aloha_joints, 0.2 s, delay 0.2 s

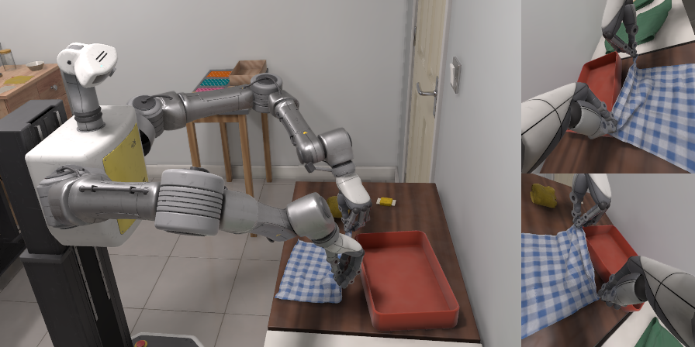R joints 101 52 -117 111 63 -33 64, 654 -107 874, -12 -8 -99, 83 54 -14, 0, tips 19 54 134, 28 59 137, 6 49 133, -11 51 132. L joints 78 52 -80 102 78 -51 19, 681 107 875, -9 10 -99, -62 77 14, 0, tips 18 -45 135, 25 -53 135, 7 -55 137, -11 -52 131. Torso joints 650. Base. Camera 670 -1062 1681, -17 86 -47, 99 15 -8
[1.358, 0.908, -1.403, 1.786, 1.366, -0.885, 0.331, 0.00, 0.018, -0.045, 0.135, 0.025, -0.053, 0.135, 0.007, -0.055, 0.137, -0.011, -0.052, 0.131, 1.763, 0.908, -2.036, 1.943, 1.100, -0.569, 1.116, 0.00, 0.019, 0.054, 0.134, 0.028, 0.059, 0.137, 0.006, 0.049, 0.133, -0.011, 0.051, 0.132, 0.650, 0.000, 0.000, 0.000]

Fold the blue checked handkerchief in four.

[1.360, 0.900, -1.405, 1.774, 1.366, -0.888, 0.327, 0.00, 0.020, -0.068, 0.126, 0.022, -0.041, 0.130, 0.006, -0.045, 0.132, -0.011, -0.052, 0.131, 1.755, 0.908, -2.031, 1.940, 1.090, -0.568, 1.119, 0.01, 0.020, 0.071, 0.127, 0.022, 0.041, 0.130, 0.006, 0.047, 0.132, -0.011, 0.052, 0.132, 0.651, 0.000, 0.000, 0.000]
